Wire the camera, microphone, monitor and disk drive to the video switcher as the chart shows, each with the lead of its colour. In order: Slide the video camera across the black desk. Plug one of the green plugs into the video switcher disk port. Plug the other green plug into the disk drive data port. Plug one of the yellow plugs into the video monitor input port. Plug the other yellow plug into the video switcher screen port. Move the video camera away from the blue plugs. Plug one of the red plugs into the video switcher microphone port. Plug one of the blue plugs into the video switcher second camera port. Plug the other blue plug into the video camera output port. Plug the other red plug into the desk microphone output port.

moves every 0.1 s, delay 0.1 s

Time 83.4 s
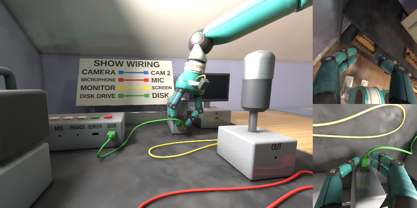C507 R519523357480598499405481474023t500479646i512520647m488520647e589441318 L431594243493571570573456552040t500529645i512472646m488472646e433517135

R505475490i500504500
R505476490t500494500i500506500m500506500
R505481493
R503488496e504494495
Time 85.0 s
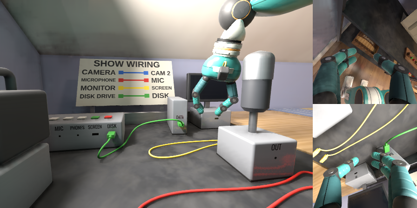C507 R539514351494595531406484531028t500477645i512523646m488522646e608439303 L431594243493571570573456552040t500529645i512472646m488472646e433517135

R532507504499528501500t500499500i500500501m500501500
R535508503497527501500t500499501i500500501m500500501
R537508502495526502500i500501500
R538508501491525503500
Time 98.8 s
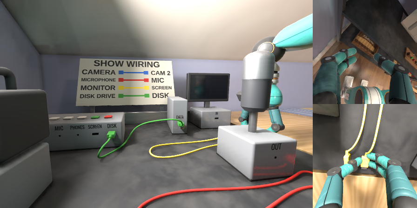C507 R572532349500600500468500595010t500486644i512512645m488515646e617447296 L431594243493571570573456552040t500529645i512472646m488472646e433517135

R500485500t500526486i500481491m500477490
R499482501500498500500t500520490i500485494m500481492
R496486503501489499500t500519491i500486494
R493492506501479499500
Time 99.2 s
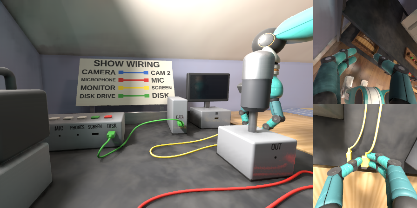C507 R572526350500600500465500594010t500486644i512512645m488515646e618447295 L431594243493571570573456552040t500529645i512472646m488472646e433517135

R491495508501474499500
R491495509501472500500
R491495509501472500500e493494507
R491496508501473500500
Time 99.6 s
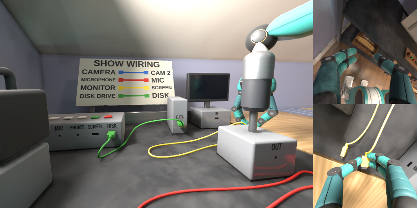C507 R568524353499600502432498573011t500486644i512512645m488515646e616446297 L431594243493571570573456552040t500529645i512472646m488472646e433517135

R491496508502473500500
R492497508501473500500
R491497509501473500500
R491498509500473500500
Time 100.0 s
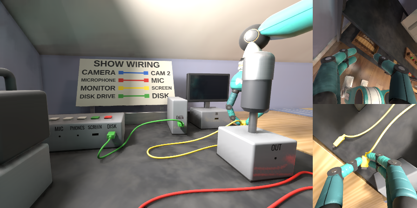C507 R565523357498600503409497541011t500486644i512512645m488515646e613445300 L431594243493571570573456552040t500529645i512472646m488472646e433518135

R491499508500473501500
R491499509500473501500e490496509
R491501509500473500500
R490502509500473500500
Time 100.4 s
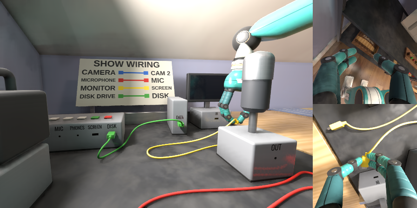C507 R561522360496600501400496502011t500486644i512512645m488515646e609444304 L431594243493571570573456552040t500529645i512472646m488472646e433518135

R492503508500475501500
R494502507500479501500
R495502504500485500500
R497501503500491500500
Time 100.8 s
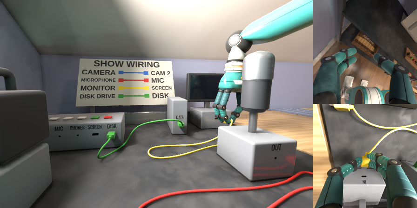C507 R557524363494600499405494468011t500486644i512512645m488515646e605444308 L431594243493571570573456552040t500529645i512472646m488472646e433518135

R498500501500496500500
R500500500
hold
R500500500500500500500
R500500501
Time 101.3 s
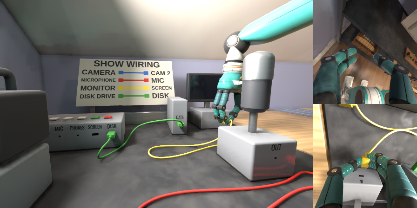C507 R557524364495600499407494463011t500486644i512512645m488515646e604444309 L431594243493571570573456552040t500529645i512472646m488472646e433518135

R501501505500499502500
R501502509500498503500
R501502512500498503500
R501502512500498503500
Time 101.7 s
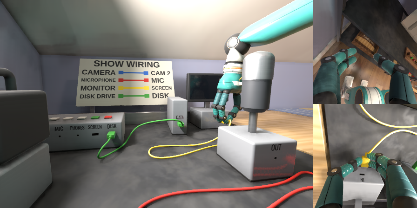C507 R557524366492600498408492461011t500486644i512512645m488515646e604445309 L431594243493571570573456552040t500529645i512472646m488472646e433518135

R500502510
R499500509e492498506
R497499516
R496499522
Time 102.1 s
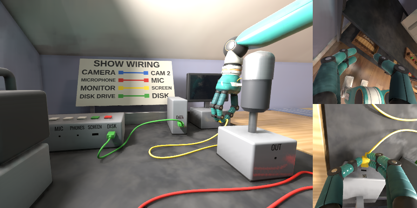C507 R557525371489599498409490460011t500486644i512512645m488515646e601445311 L431594243493571570573456552040t500529645i512472646m488472646e433518135

R497500517
Rt500522489i500483493m500479491
Rt500525486i500479490m500476489
Rt500527484i500477489m500474487
R499500507
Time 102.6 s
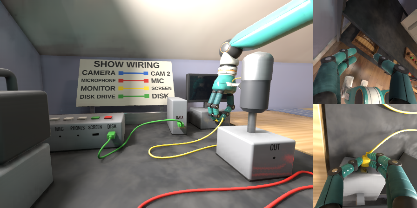C507 R556525375490599496409489460010t500487644i512514645m488516646e597446315 L431594243493571570573456552040t500529645i512472646m488472646e433518136

R499499503
R500499499
R500499498
hold
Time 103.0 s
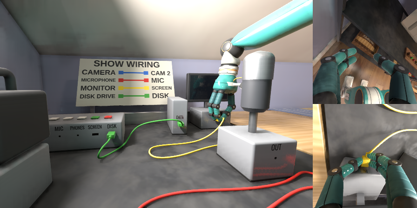C507 R556524374489599498409489460010t500487643i512513645m488516646e598445314 L431594243493571570573456552040t500529645i512472646m488472646e433518135

hold
Rm500474488
Rt500520489i500484493m500480491
Rt500504498i500497499m500494497
Rt500493502i500507501m500504500
Rt500492502i500508501m500505500
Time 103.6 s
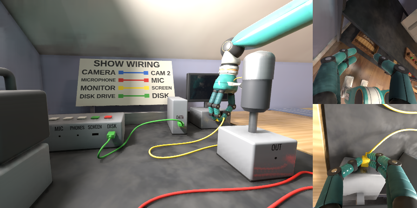C507 R556524374490599498409490460012t500485644i512513645m488516646e599445313 L431594243493571570573456552040t500529645i512472646m488472646e433518135

Rt500492502i500509501m500506500
Rt500495501i500508501m500503500
Rt500499500m500501500
R501498500i500501500
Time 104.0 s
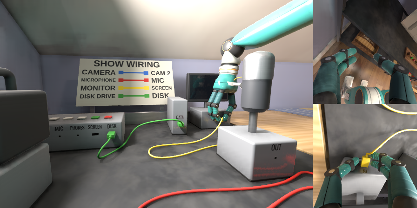C507 R556524374490599498409490460027t500477646i512522646m488521646e599445313 L431594243493571570573456552040t500529645i512472646m488472646e433518135

R502491498i500498500
R503483495t500497500i500501500m500503500
R504477492
R504474491t500496500i500504500m500504500
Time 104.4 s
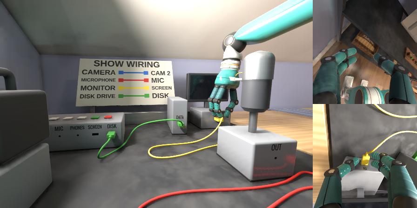C507 R557519372490599498409490460028t500477646i512523646m488522646e600444312 L431594243493571570573456552040t500529645i512472646m488472646e433518135

R504477492t500497500m500503500
R503484494499500500500
R502492497
R500497499
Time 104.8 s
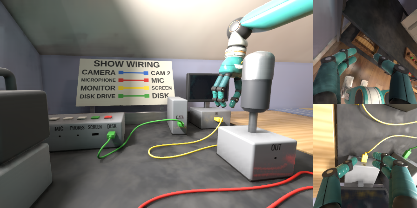C507 R558511369489599498409489460035t500473646i512526646m488525647e604442308 L431594243493571570573456552040t500529645i512472646m488472646e433518135

hold
hold
R502501497502506500500i500499500
R504502493503512501500t500501500i500500501
R507504488504519501500t500505498i500496499m500496499
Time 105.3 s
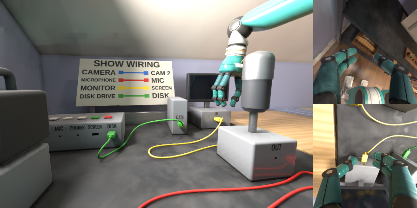C507 R559511369490599499408490463036t500473646i512526646m488526647e605442307 L431594243493571570573456552040t500529645i512472646m488472646e433517135

R509505486506525501500t500503500i500497500m500497500
R509506484506528501500t500508498i500493498m500494499
R508505484506528502500t500501501i500498501m500498501
R509505484505528502500t500505499i500496499m500496499
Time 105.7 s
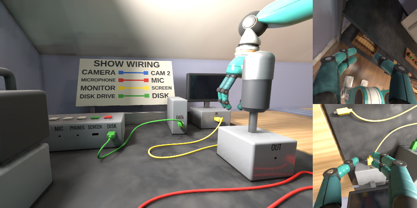C507 R562513363490599511401491495028t500477645i512522646m488522646e613444299 L431594243493571570573456552040t500529645i512472646m488472646e433518135

R509506484504528502500t500511497i500491498m500491498
R509506484502529502500t500502500i500498500m500498500
R509506485501528503500t500505499i500495499m500495499
R509506485501528503500t500494502i500503501m500503501
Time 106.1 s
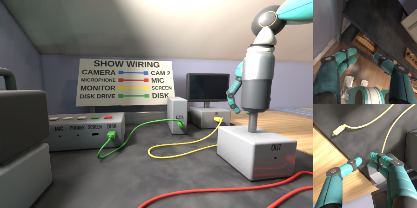C507 R566515357495598520407488535013t500485643i512516645m488516645e620446292 L431594243493571570573456552040t500529645i512472646m488472646e433518135

R509507485501528503500i500503501
R509507485500528502500m500503501
R509506485498528502500t500498501e505505494
R508506485497528503500e505507494
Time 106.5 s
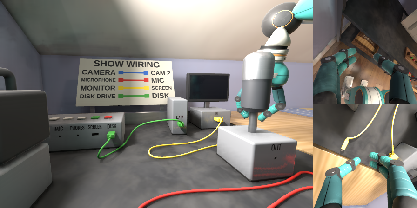C507 R570518350500597523430484569021t500480645i512518646m488518646e623448287 L431594243493571570573456552040t500529645i512472646m488472646e433518135

R508506486498527503500
R508506486498524502500
R507505488498521501500
R505504492498515501500
